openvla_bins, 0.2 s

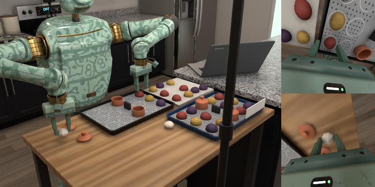R -304 142 1091, 3 92 38, -87 21 -44, 40. L 5 -35 1445, 4 92 38, -72 29 -63, 55. Base. Camera 596, -3 -92 -39

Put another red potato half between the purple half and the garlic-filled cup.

159 113 143 128 128 128 84 150 119 126 128 128 128 126 128 128 128
